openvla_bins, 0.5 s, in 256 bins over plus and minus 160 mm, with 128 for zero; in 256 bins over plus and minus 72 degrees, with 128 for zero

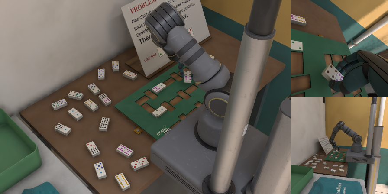R 166 -84 1437, 0 71 71, 100 6 -6, 22, tips 13 23 104, 18 57 105, 3 58 105. Base. Camera 1017, 0 -71 -70

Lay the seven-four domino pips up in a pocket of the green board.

161 123 137 127 165 164 24 128 128 128 128 128 128 128 128 128 128 128 128
